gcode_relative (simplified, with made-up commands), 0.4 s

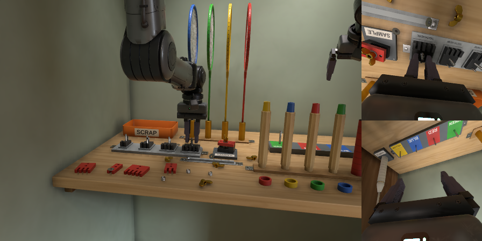R 460 -256 268, 57 -8 -82, 16 99 2, 94. L 447 209 48, 0 0 -100, 0 100 0, 20. Base. Camera -450 80 318, 96 18 -22, 19 -98 1

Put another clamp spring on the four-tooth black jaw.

T2 G91 G1 X-34.4 Y-3.6 Z30.6 A0.0 B0.0 C0.0 S27.0
